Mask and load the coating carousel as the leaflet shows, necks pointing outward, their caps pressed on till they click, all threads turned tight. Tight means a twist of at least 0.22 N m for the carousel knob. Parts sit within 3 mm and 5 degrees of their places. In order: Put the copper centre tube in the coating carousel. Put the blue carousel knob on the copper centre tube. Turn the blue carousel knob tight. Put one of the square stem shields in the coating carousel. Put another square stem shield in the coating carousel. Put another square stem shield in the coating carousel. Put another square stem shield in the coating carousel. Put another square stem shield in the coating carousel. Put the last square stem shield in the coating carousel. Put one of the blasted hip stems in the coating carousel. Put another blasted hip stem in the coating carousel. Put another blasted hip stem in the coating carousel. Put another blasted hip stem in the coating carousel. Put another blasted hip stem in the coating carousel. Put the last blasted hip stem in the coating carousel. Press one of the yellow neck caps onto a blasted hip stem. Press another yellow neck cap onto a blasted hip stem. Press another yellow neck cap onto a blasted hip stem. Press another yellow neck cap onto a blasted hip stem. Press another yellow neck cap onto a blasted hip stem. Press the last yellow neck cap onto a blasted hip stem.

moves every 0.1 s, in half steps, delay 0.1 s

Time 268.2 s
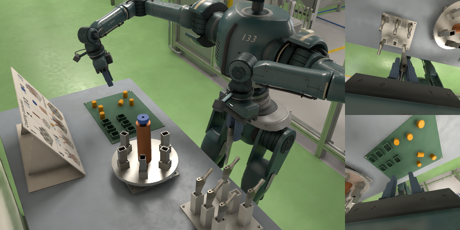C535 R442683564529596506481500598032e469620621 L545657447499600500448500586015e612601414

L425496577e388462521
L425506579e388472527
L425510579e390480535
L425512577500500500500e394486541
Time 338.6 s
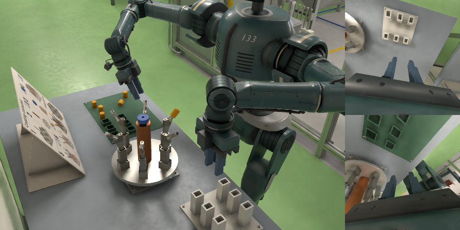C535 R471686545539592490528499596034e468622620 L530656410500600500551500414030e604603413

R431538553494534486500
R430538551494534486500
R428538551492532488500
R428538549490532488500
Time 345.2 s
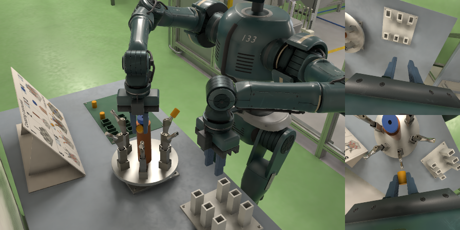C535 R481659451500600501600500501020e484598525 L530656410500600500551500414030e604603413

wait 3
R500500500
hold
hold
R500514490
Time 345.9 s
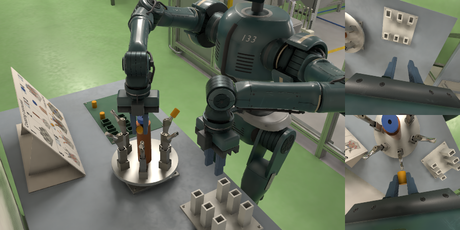C535 R481660451500600501600500502020e483598526 L530656410500600500551500414030e604603413

R500528480
R500536476
R498536478498502502500
R498536492
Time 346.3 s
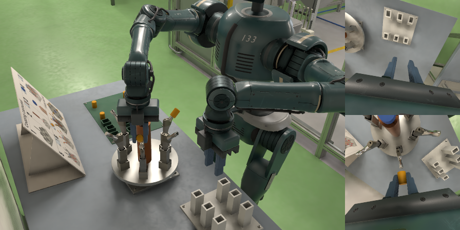C535 R481666447500600501600500501020e485602522 L530656410500600500551500414030e604603413

R500532506498500500500
R500524512
R500518514
R498516516
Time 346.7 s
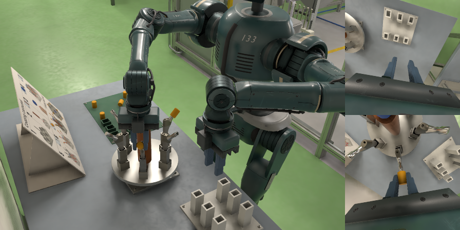C535 R481672448499600499600501501020e484605522 L530656410500600500551500414030e604603413

R500516516
R500514514
R500514514
R500514510
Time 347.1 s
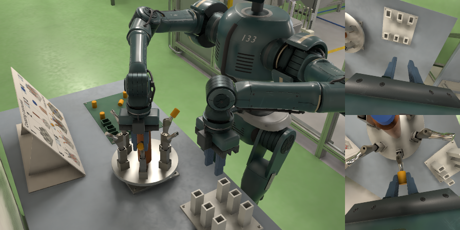C535 R480675452499600499600501501020e481605525 L530656410500600500551500414030e604603413

R498512508
R500512508502500500500
R500516508
R500522508
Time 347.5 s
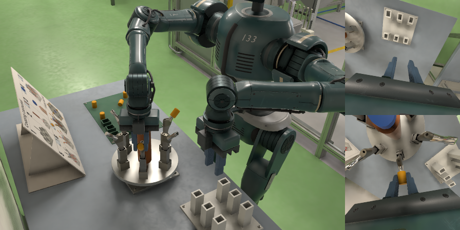C535 R480677453499600499600501501020e479605527 L530656410500600500551500414030e604603413

R498526510
R498526510
hold
hold
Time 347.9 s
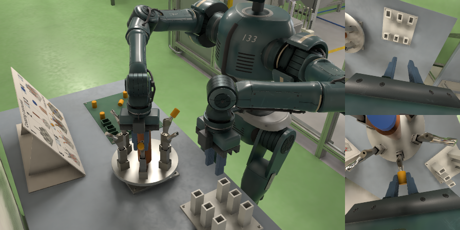C535 R481677454499600499600501501020e479604527 L530656410500600499551500414030e604603413

R500512500
R500500494
R500494494
R502492496
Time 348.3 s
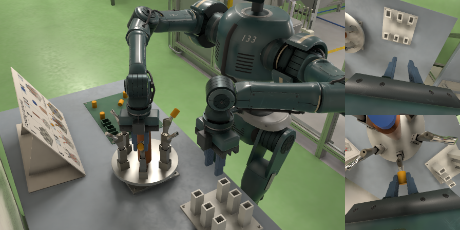C535 R480677453499600500600501501020e480605526 L530656410500600500551500414030e604603413

R502492498
hold
hold
hold
hold
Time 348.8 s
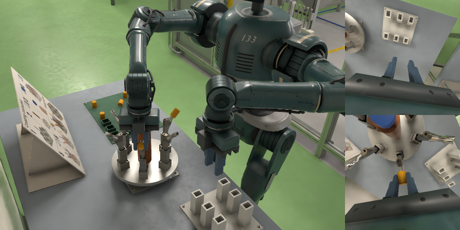C535 R480676453499600500600501501020e480605526 L530656410500600500551500414030e604603413

R500504500
R500508500
R500508500
R500504500500500500514
R500502500
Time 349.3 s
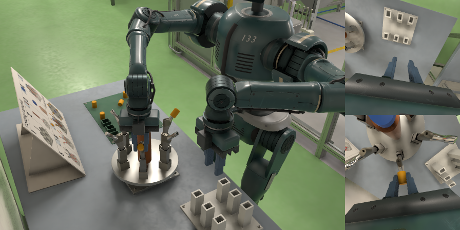C535 R480677453499600500600501501020e480605526 L530656410500600500551500414030e604603413

hold
hold
R500496500
R500478500
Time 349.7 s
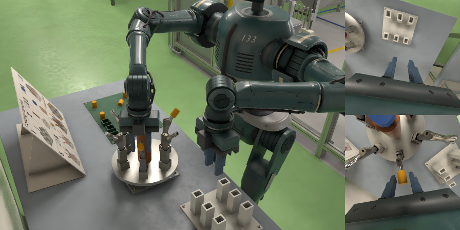C535 R480677453499600500600501501034e480605526 L530656410500600500551500414030e604603413

R500454500498502500500e504470506
R500428502494514500500
R500410508490526500500
R498408524488532502500
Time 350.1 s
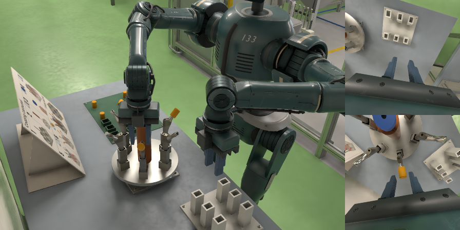C535 R480668453499600498600501497034e480599528 L530656410500600500551500414030e604603413

R492420542488534502500
R487460566488536502500
R483500584488536504500
R479526588490534504500e473468592
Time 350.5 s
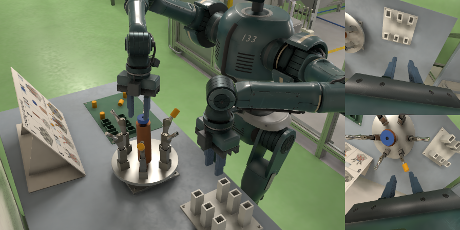C535 R479652462496599489596501471034e476586542 L530656410500600500551500414030e604603413

R475536588490536504500
R473540586490536506500
R469542586490534506500
R465542584490534508500e483502574
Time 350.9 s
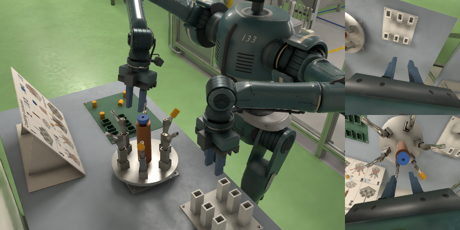C535 R474659481488598482584501446034e471581561 L530656410500600500551500414030e604603413

R463542584492536508500e471528578
R459542584492536508500e465552582
R457542584492536510500e469558582
R457542586494536510500e475564580
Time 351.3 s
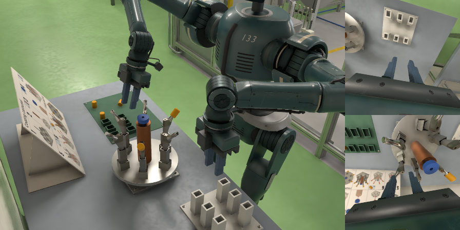C535 R466668499477595479567500426034e465586579 L530656410500600500551500414030e604603413

R455540586494536512500e481574584
R453542584494536512500e491574580
R451542584496536512500e499566574
R453540582496534512500e507558568
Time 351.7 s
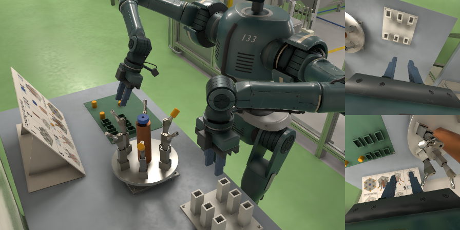C535 R456677518464592482545500411034e461602597 L530656410500600500551500414030e604603413

R451540584496534514500e515554566
R451540586498536514500e517544558
R451540584500536512500e519548556
R451540584500536512500e522542550
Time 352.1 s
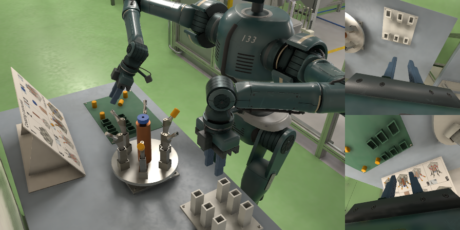C535 R446686536452587491519500402034e464613612 L530656410500600500551500414030e604603413

R451540584500536514500e520528538
R451538584500534514500
R453540586502534514500
R453542586504536512500
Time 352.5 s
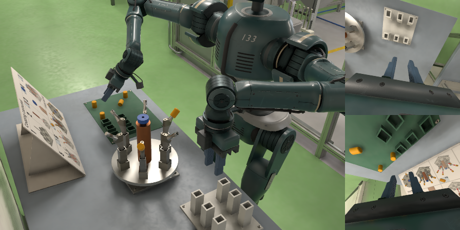C535 R435694555443582505492500400034e469621621 L530656410500600500551500414030e604602413

R453542584504536512500
R455548578504534514500
R459554570504534512500
R468556552504528510500
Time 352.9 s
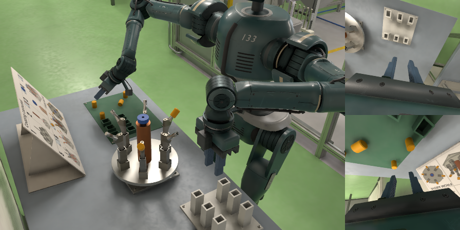C535 R425704573439576523466501406034e470624624 L530656410500600500551500414030e604602413

R478548532504520508500
R490530514502510504500
R498514504
hold
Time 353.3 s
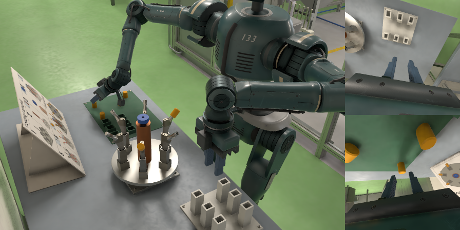C535 R419714581439571534452501413034e467628619 L530656410500600500551500414030e604602413

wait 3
R500500500
hold
hold
R492516504
R484532508
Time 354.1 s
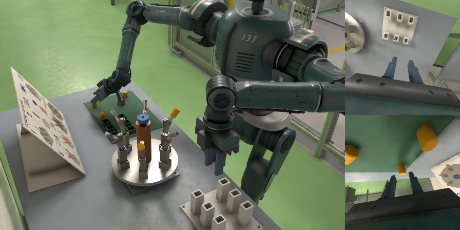C535 R419715581439571534452501413034e467628619 L530656410500600500551500414030e604602413

R482536508
R484532508
R492518504
hold
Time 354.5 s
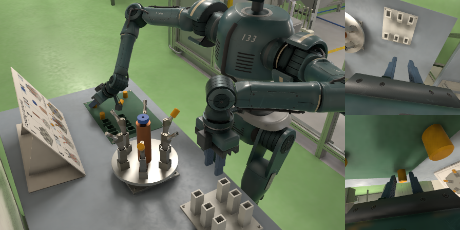C535 R416722583439571535451501413034e466631615 L530656410500600500551500414030e604602413

hold
R500500500500500500466
hold
hold
hold
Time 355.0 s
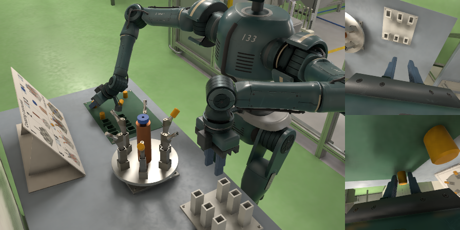C535 R416723583439572534452501413024e466631615 L530656410500600500551500414030e604602413

hold
hold
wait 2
R500480498498500498500
R504460490496500496500
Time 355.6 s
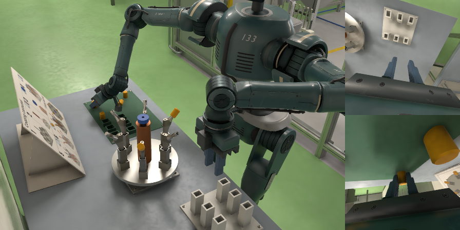C535 R416723583439572534452501412020e466631615 L530656410500600500551500414030e604602413

R514446466494502490500
R525440444492502486500
R531440428492500482500
R535442420490500482500e486476478
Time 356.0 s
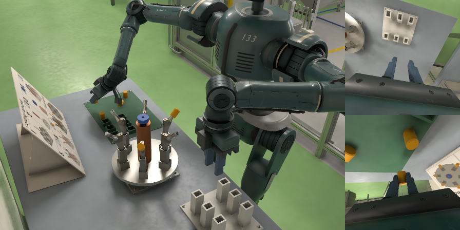C535 R419710574446578531451500413020e467627618 L530656410500600500551500414030e604602413

R535442416490500482500e482474470
R535444420490500480500e482476468 Le500498502
R535442418490500480500
R535440418490500482500
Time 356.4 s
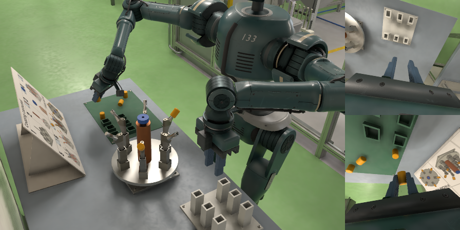C535 R427698557457587525451501413020e464622612 L530656410500600500551500414030e604602413

R537440418488500482500
R535442418488500482500
R535442418490500480500
R535442418490500480500e487474444
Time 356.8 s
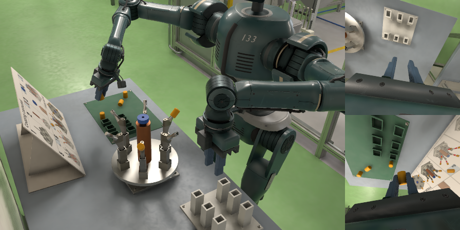C535 R435684538470594517451500413020e460618603 L530656410500600500551500414030e604602413

R537442420490500482500e490470448
R537440418488500482500
R535442418488500482500
R535440418490500482500
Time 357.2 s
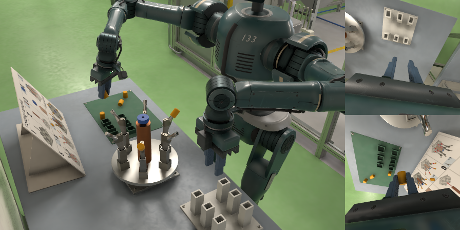C535 R443671521484598510451501413020e458612591 L530656410500600500551500414030e604602413

R537440420490500482500
R535446422490500482500
R529468436492500486500
R520490452494500492500
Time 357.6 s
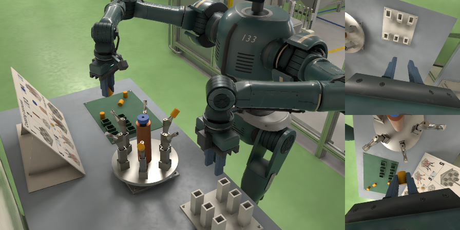C535 R450659503497600503451501413020e458608578 L530656410500600500551500414030e604602413

R510502474496500496500
R502504492
R500504500
hold
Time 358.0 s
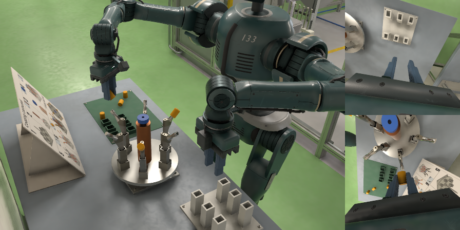C535 R452659499500600501451501413020e458608573 L530656410500600500551500414030e604602413

hold
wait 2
R490514506
R482528510
R478536514
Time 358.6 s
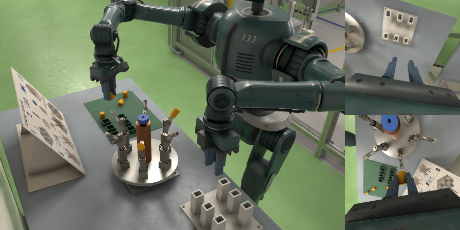C535 R452661499500600501451501413020e458609573 L530656410500600500551500414030e604602413

R480536512498500498500
R490536506
R500532500
R510526496
